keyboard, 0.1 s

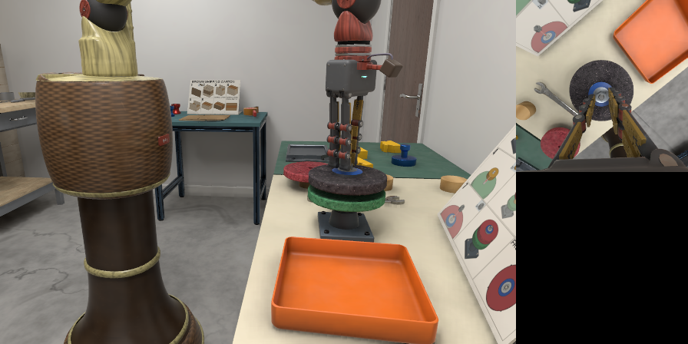R 170 171 695, 0 100 1, -75 1 -66, 28. Camera 324, 0 28 96, 100 0 0

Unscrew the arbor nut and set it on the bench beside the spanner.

> d1 e9
